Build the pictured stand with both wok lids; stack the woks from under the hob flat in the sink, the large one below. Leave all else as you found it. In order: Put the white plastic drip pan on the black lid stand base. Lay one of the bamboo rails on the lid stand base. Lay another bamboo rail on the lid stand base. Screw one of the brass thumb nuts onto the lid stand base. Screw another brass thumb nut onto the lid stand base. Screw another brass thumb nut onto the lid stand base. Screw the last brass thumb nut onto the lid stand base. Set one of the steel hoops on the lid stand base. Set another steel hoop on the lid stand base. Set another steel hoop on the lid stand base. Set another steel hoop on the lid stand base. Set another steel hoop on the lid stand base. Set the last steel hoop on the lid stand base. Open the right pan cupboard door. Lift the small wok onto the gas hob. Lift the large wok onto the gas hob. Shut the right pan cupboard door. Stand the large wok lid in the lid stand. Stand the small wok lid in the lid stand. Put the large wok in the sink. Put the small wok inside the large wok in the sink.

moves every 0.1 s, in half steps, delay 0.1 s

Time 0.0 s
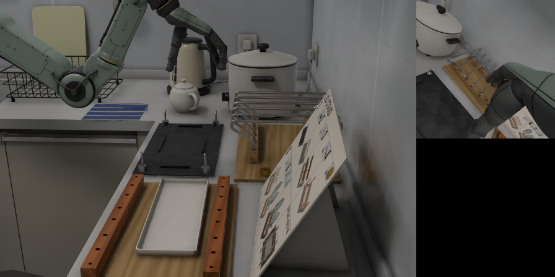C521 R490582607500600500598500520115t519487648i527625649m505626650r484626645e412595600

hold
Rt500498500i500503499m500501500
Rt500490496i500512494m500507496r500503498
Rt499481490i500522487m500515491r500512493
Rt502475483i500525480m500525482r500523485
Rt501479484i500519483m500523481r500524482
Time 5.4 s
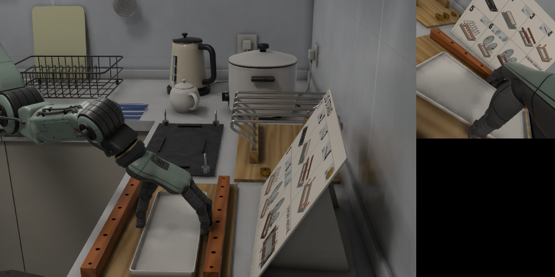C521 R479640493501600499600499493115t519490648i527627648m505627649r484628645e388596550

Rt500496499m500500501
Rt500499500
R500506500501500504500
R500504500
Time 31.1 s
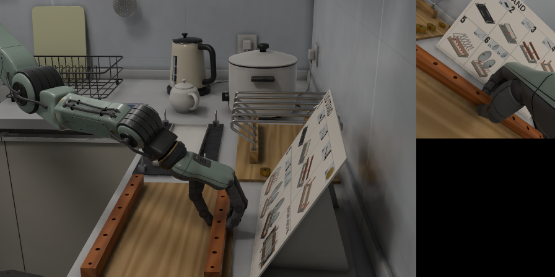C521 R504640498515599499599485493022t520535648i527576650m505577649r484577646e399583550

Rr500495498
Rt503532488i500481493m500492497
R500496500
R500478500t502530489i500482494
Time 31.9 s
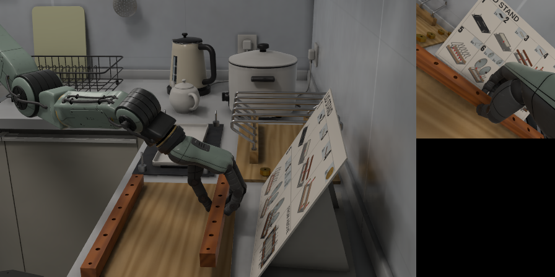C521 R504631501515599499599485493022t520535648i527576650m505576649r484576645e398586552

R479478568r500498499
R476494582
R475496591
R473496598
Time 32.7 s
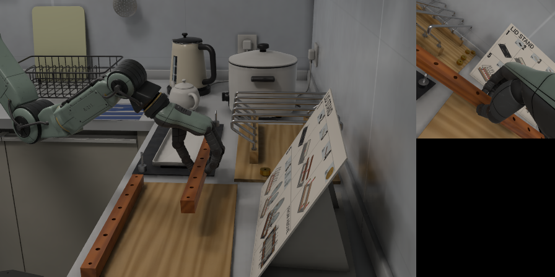C521 R493625538515599498599485493022t520535648i527576650m506576649r484576645e388610573

R486496604
R491496604
R495496605
R500494605
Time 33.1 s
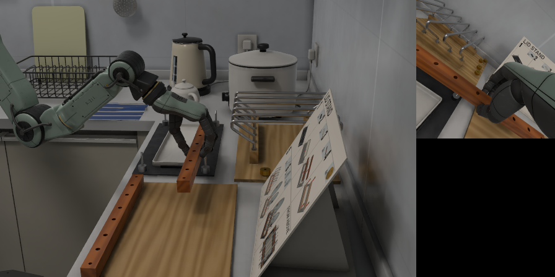C521 R490624561515599499599485493022t520535648i527576650m506576649r484576645e384617584

R505494603
R509494602
R513496602501498502500
R518494602
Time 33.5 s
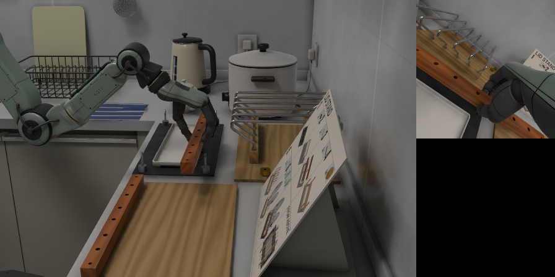C521 R491624583515599499599485494022t520535648i527576650m506576649r484576645e383620594

R522492601
R524494600502498499500
R525494600
R524498591
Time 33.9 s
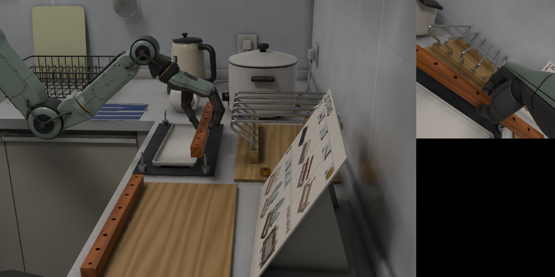C521 R496623606514599500599486495022t520535648i527576650m506576649r484576645e386619604

R519512572
R512524549
R504516522
R500502504
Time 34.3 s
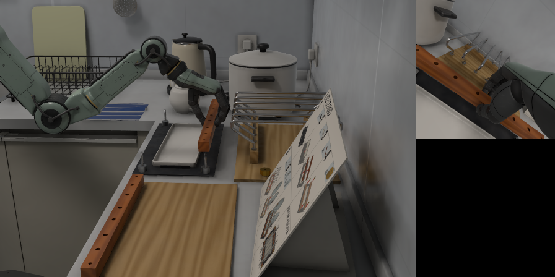C521 R500626620514599500599486495022t520535648i527576650m506576649r484576645e388617611

hold
hold
R500500500
R502502499501498502500
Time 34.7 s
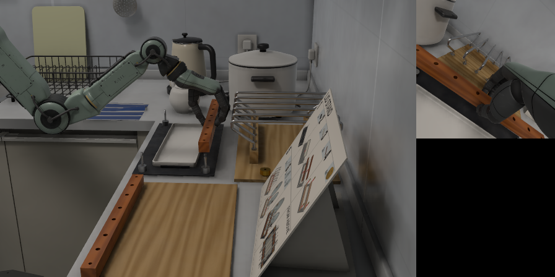C521 R500626620514599500599486495022t520535648i527576650m506576649r484576645e388618611

R501504497501498504500
R501502497501500504500t500528490m500494498
R500500500
hold
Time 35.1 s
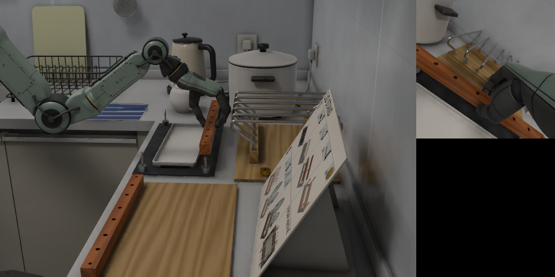C521 R500627620512599501599488495022t520535648i527576650m505576649r484576645e389617611

hold
hold
R500502500
R500506500499502503500
R500510500
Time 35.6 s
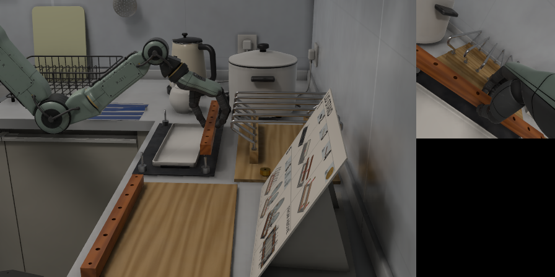C521 R500628620512599501599488495022t520535648i527576650m505576649r484577645e389617611

R501510502
hold
hold
hold
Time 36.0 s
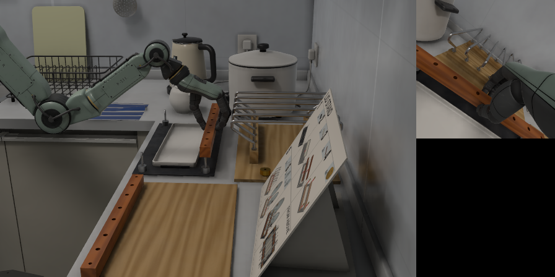C521 R500629620511599500599489494022t520535648i527576650m505576649r484577645e388617611

R499514498502500499500
R497528499
R497532499
R500526500501500497500
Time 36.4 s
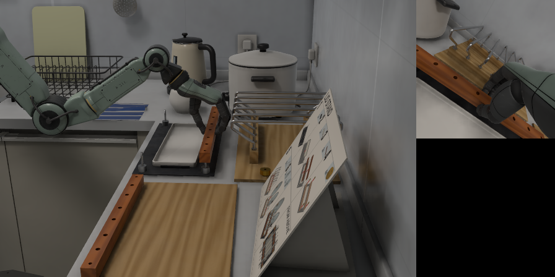C521 R500634620511599501599489494022t520535648i527576650m505576649r484577645e387618611

R500520500
R497514499
R500506500
hold
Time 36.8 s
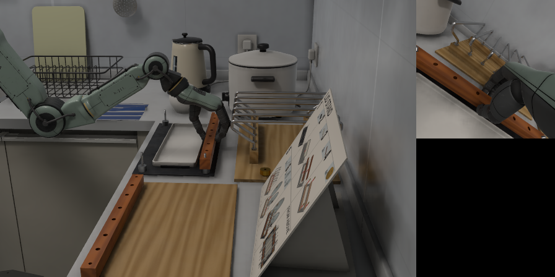C521 R500638620512599502599488494022t520535648i527576650m505576649r484577645e384620610

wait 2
R498502501t500514496i500491498m500497499r500499500
Rt500499500i500499500m500499500r500499500
Ri500501500m500501500r500501500
hold
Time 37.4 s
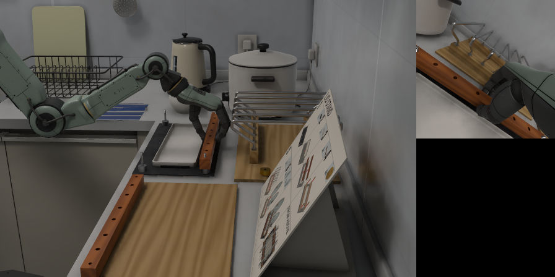C521 R500637620512599502599488494025t520533648i527577650m505577649r484577645e384620610

Rt500500499i500501500m500501500r500502500
Ri500501500m500501500r500502500
Rt500495500i500505500m500505500r500505500
Rt500492501i500508500m500508500r500507500
Rt500494501i500506500m500506500
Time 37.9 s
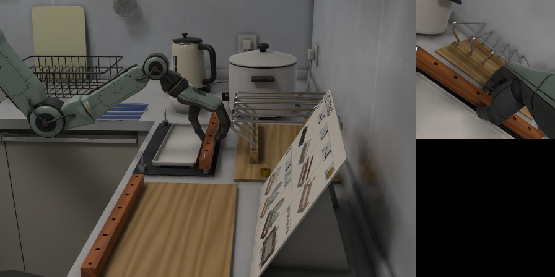C521 R500638620512599502599488494029t520532648i527580650m505579649r484580645e384620610

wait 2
Rt500501500
Rt500501500
hold
R496488500
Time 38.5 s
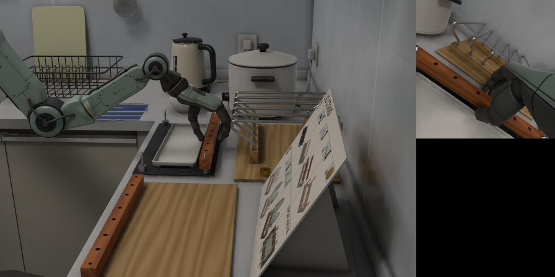C521 R500638620512599502599488494040t519526649i527586650m505585649r484586645e384620610

R485468499
R470456488
R455460468
R452474441
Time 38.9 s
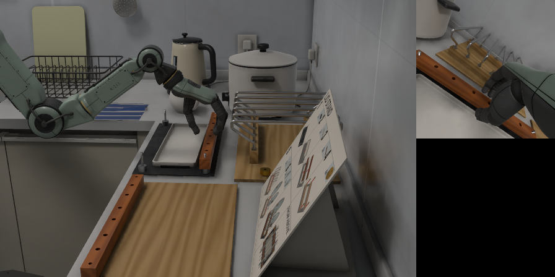C521 R495631618513599502599487494040t519527649i527586650m505585649r484586645e384620610

R458488418498502501500
R462496406
R462498401
R462498401
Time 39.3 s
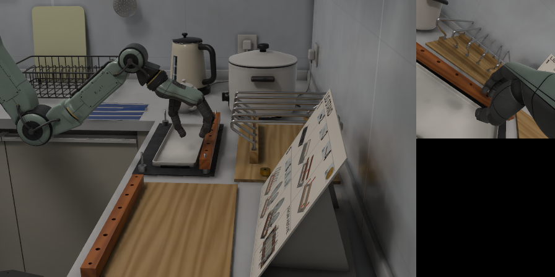C521 R486628600513599501599487494040t519527649i527586650m505585649r484586645e378623604

R463498403
R463498403498502501500
R463498403
R463498405
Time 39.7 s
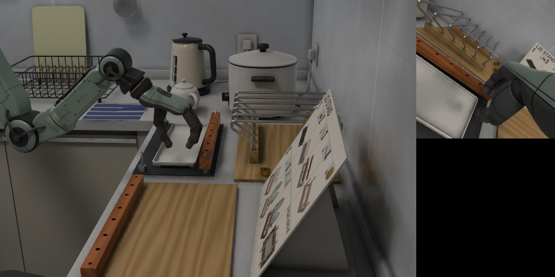C521 R478628578513599500599487493040t519527649i527586650m505585649r484586645e374625595

R463498405499500498500
R463498403
R463498403498502501500
R463496405
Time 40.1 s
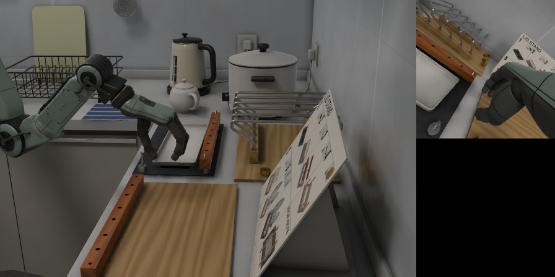C521 R470627557514599500599486493040t519527649i527586650m505585649r484586645e370625587

R463496405
R463496403
R461498404497502499500
R463498405
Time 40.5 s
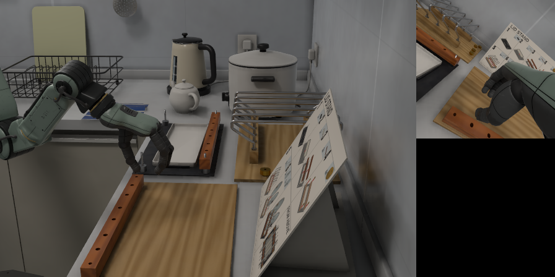C521 R462626535514599500599486492040t519527649i527586650m505585649r484586645e368623578

R463498405
R463496405
R463496405500502500500
R465508415
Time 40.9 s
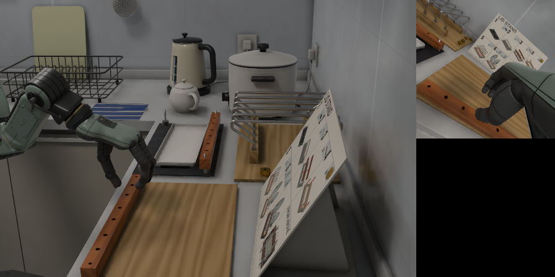C521 R454626514515599499599485492040t519527649i527586650m505585649r484586645e367620568

R473528435
R485530461
R494516485
R499502496
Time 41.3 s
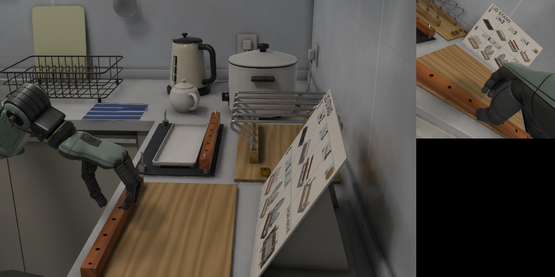C521 R449631502515599499599485491040t519527649i527586650m505585649r484586645e365618561

hold
hold
R501510504497500499500
R503522503
R501528502
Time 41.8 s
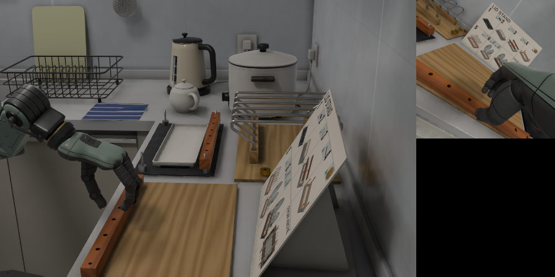C521 R449631502515599498598485491040t519527649i527586650m505585649r484586645e364618562

R500528500
R500532500
R500530500
R501516502
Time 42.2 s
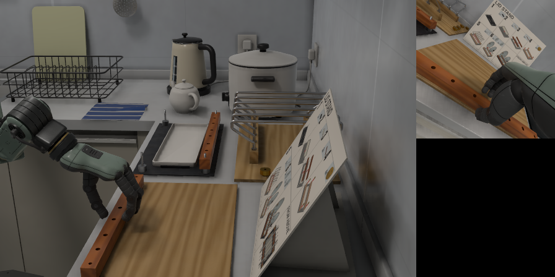C521 R449638502515599498598485491040t519527649i527586650m505585649r484586645e363620564

hold
R500500500
hold
Rt500502500i501498500m500499500r500499500
Rt500505500i501494500m500495500r500496500
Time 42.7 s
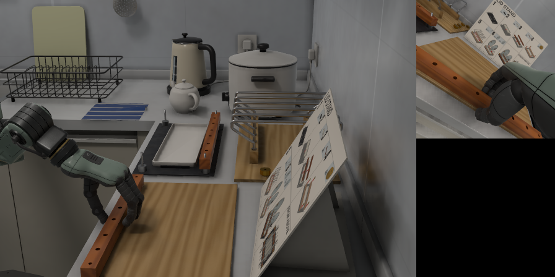C521 R449640502515599498598485491040t519527649i527586650m505585649r484586645e362620564

R500498500t500509500i500491500m500492500r500492500
Rt500511500i500494500m500490500r500490500
Rt500504500i500494500m500496500r500496500
Rt500500499i500498499m500501500r500501500
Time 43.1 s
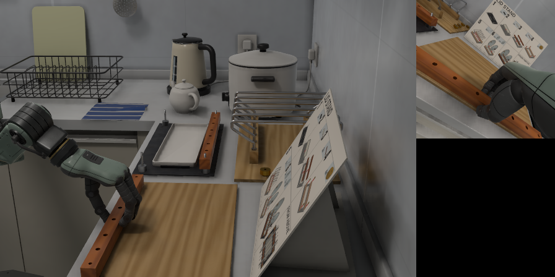C521 R449640502515599498598485491026t519533649i527578650m505578650r484578645e362620564

Rt501513496i500492498m500498499r500498500
Rt502526491i499486495m500494497r500497499
Rt504535487i499481493m501490496r500496499
Ri499481493r501495498
Ri500480493
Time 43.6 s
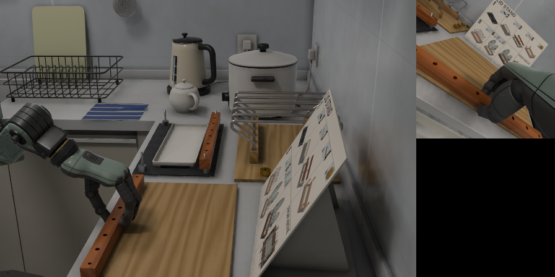C521 R449640502515599498598485492023t520535648i527576650m505577649r484578645e362620564

hold
Rr500496499
Ri499481493r500497499
R500496500t502532488m500492497
R500476500
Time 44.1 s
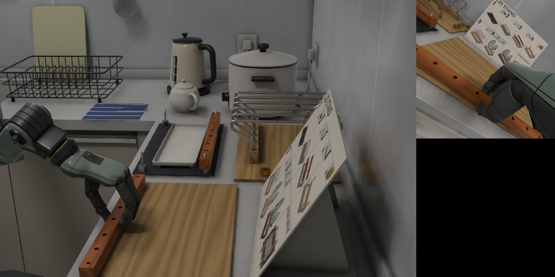C521 R449640502515599498598485491022t520535648i528576650m506577649r484577645e362620564

R500454504t502531489i499482494
R502438527
R504438554
R506458583t502529489
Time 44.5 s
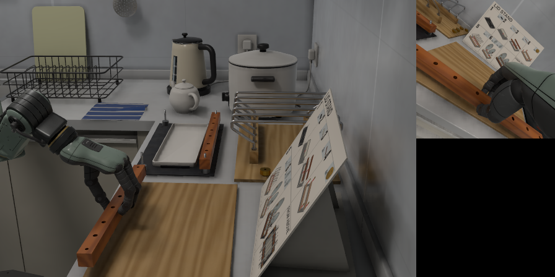C521 R449632504515599498598485491022t520535648i528576650m506577649r484577645e364619563

R507482602t502529490m500493498
R510494610500498500500i499483495
R510496610
R507496609
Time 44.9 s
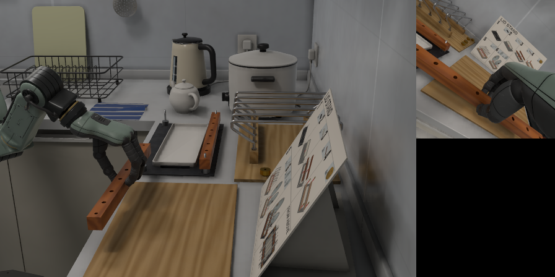C521 R451626525515599497598484492022t520535648i527577650m505577649r484577645e363624574

R507496609t501527490r500498500
R508494610t501526491i500483494
R510494610502498499500t501525492m500494498
R510496610i500484495r500497499
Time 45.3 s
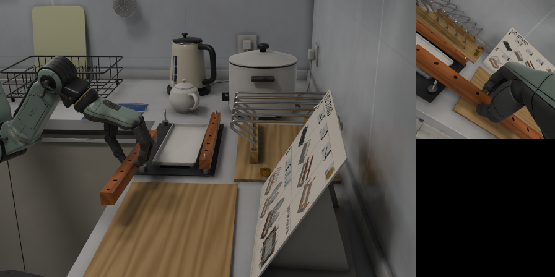C521 R452625549515599497598484492022t520536648i527577650m505577649r484577645e360629586

R507496609501498502500
R507494609
R509494608502498499500
R509494608
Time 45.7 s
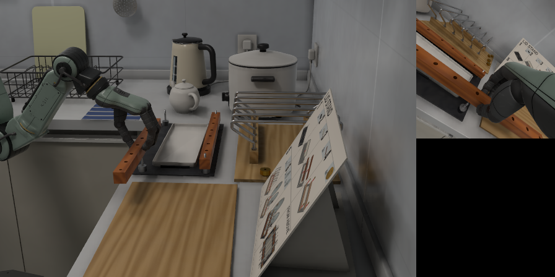C521 R454624573515599497599485493023t520535649i528576650m505577649r484577645e357631596

R507496609500498500500
R507494609500498500500
R508494610
R509494608502498499500
